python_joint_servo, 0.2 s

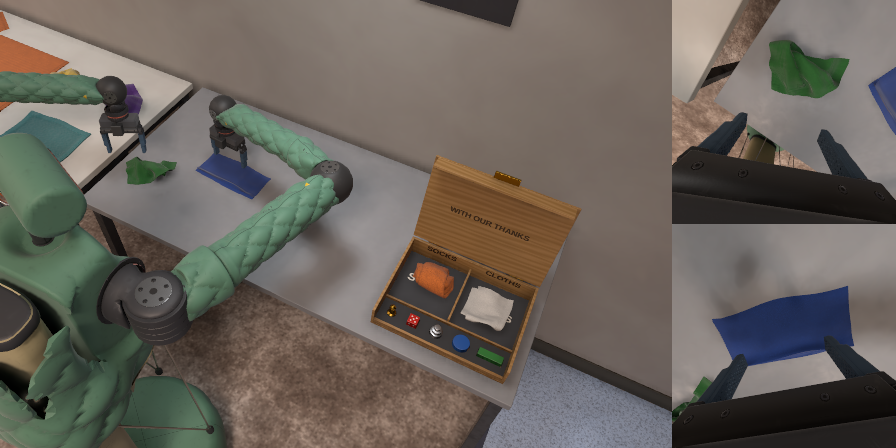R joints 90 23 -97 94 -91 82 -101, 786 46 886, 0 0 -100, -12 -99 0, 107. L joints 107 65 -110 123 -79 83 -97, 608 315 962, -13 -7 -99, 45 -89 0, 98. Torso joints 623. Base. Camera -353 -814 2258, 58 23 -78, 42 -91 4
right.servo_j([1.565, 0.393, -1.695, 1.639, -1.590, 1.437, -1.769])
right.gripper.move(0.107)
left.servo_j([1.866, 1.140, -1.913, 2.154, -1.373, 1.456, -1.698])
left.gripper.move(0.098)
torso.move(0.623)
base.move(0.000, 0.000, 0.000)

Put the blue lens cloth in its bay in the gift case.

right.servo_j([1.549, 0.391, -1.703, 1.635, -1.605, 1.424, -1.769])
